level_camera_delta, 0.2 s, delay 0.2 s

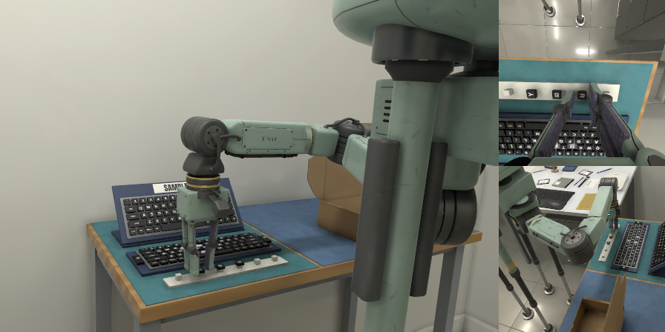R -78 328 766, 0 100 0, -85 0 -53, 24. Camera 352, 1 17 98, 100 -5 0

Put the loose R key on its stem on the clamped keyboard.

R500502500500502500485
